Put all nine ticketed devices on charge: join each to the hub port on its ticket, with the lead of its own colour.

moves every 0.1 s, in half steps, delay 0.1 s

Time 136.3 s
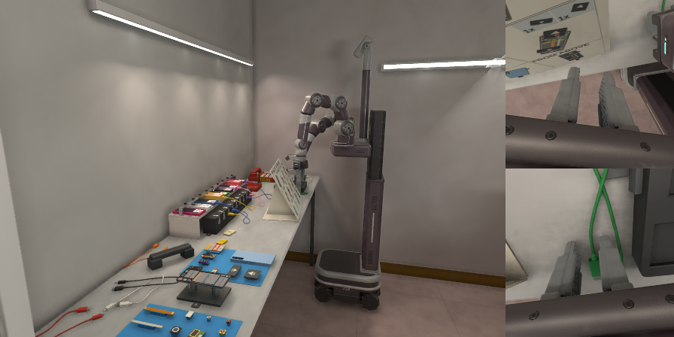C512 R575652774501600500523500597025e611542803 L572623741499600500563500578025e592499747

R504504509
R505500513
hold
hold
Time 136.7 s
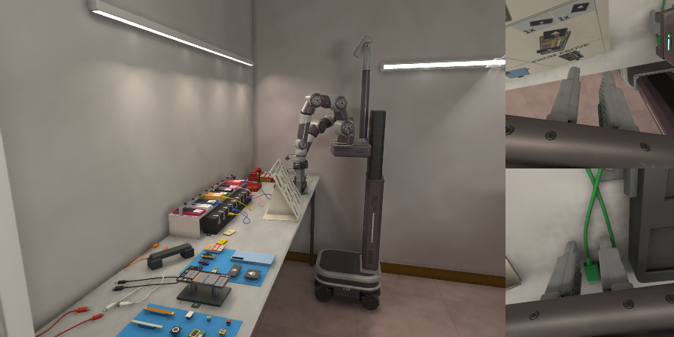C512 R575653775500600500523500597025e610543803 L572623741500600500563500578025e592499747

R501498494
R505498489
R517498487
R527498489
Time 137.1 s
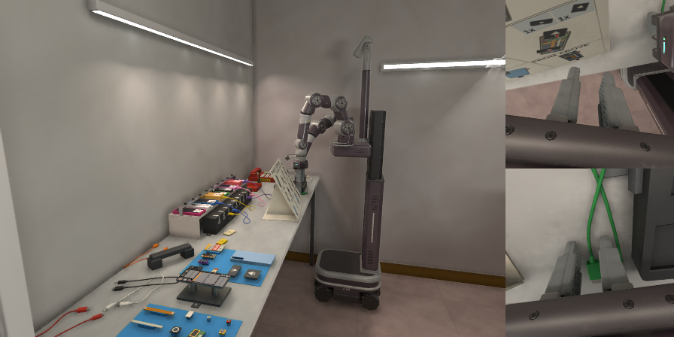C512 R575653774500600500523500597025e611544803 L572623741500600500563500578025e592499747

R526498493
R521500496
hold
R504502499
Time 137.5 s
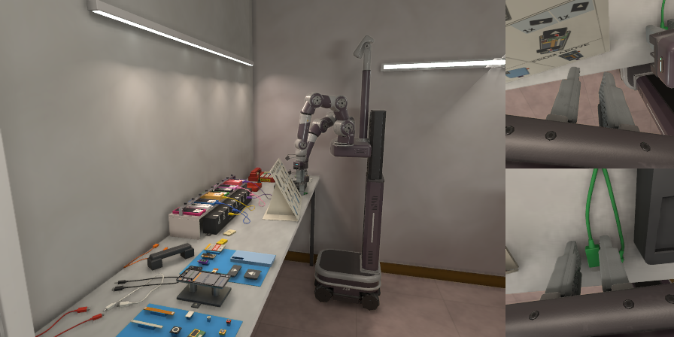C512 R580654772500600500523500597025e613542801 L572623741500600500563500578025e592499747

hold
hold
R502502500500500500475
hold
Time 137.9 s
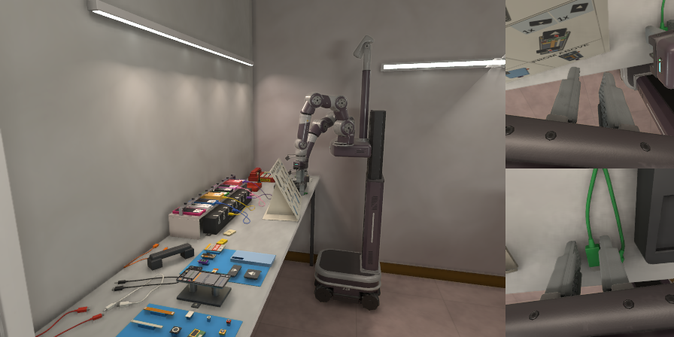C512 R580654772500600500523500597025e613542800 L572623741500600500563500578025e592499747

hold
hold
R503484503
R503454505
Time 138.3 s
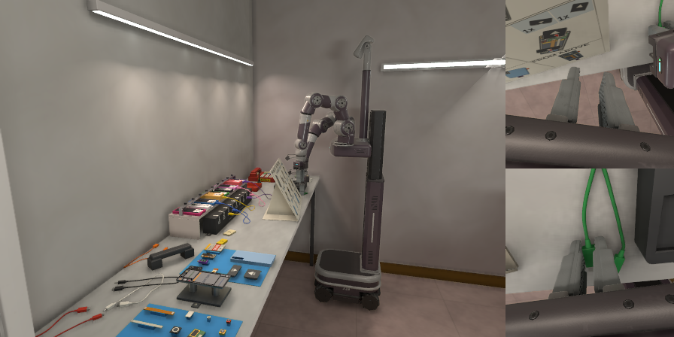C512 R580654772501600500523500597014e613542800 L572623741500600500563500578025e592500747

R506424511 L508502512
R511404525 L519508535
R515402544 L530514560
R522416568 L537518576
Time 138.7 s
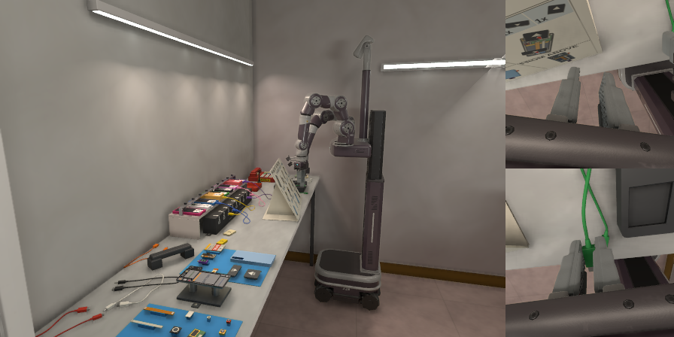C512 R581637775500600499523501597014e614527802 L575625745500600500563500578025e592500749

R528444586 L541522585
R532476599 L542522587
R531506601 L539520582
R531524595 L535518575
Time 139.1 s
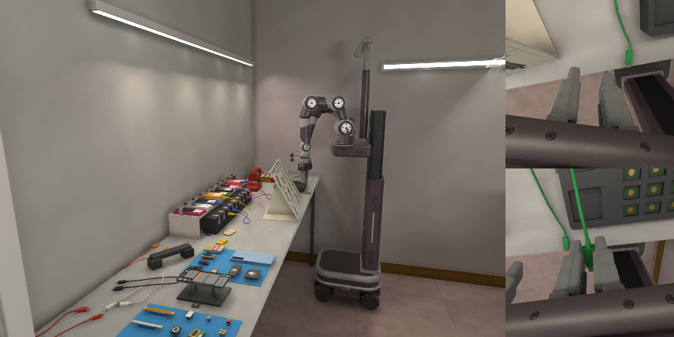C512 R587628794500600499523501597014e615510812 L583631763500600500563501578025e590503762

R527528575 L528512559
R519522553 L519508543
R512514531 L511504527
R505506513
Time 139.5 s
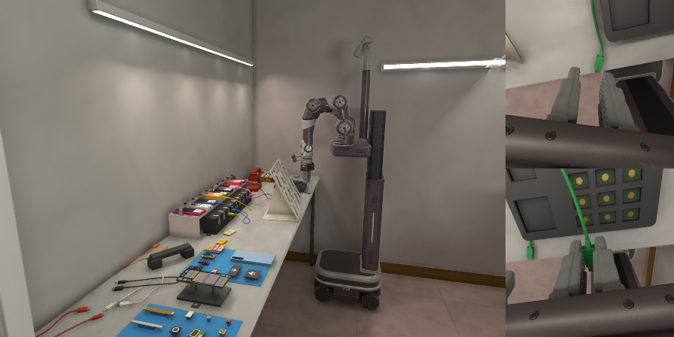C512 R591633809501600500523500597014e613510820 L588634775499600500563501578025e596507773

hold
hold
hold
L508526508
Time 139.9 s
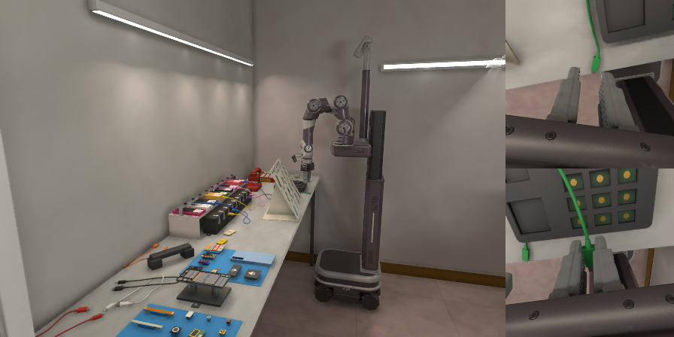C512 R592634809501600500523500597014e612511820 L588634775500600500563500578025e598507774

L514556511
L514566509
L511564506
L507550506
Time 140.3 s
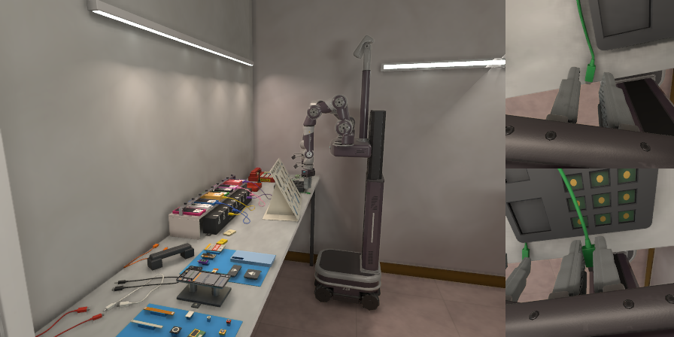C512 R591634809500600500523500597014e612511820 L590646777500600500563500578025e599517775

L503534503
L502520500
L502512500500498500500
hold
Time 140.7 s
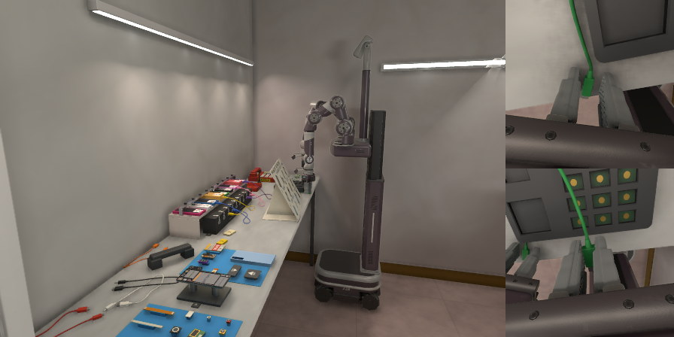C512 R591634809500600500523500597014e612511820 L591653778500600500563500578025e600526775

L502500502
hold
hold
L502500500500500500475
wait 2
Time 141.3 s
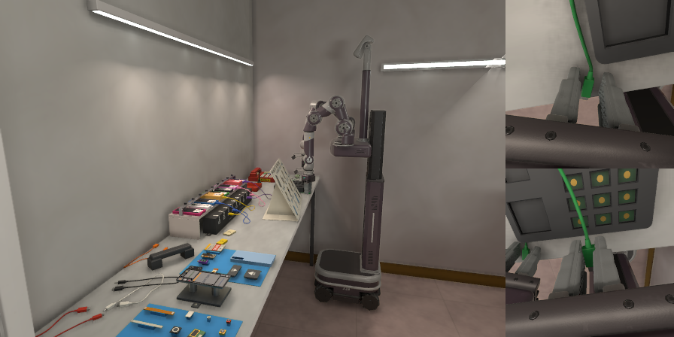C512 R591634809501600500523500597014e612511820 L591653778500600500562500578025e599527775

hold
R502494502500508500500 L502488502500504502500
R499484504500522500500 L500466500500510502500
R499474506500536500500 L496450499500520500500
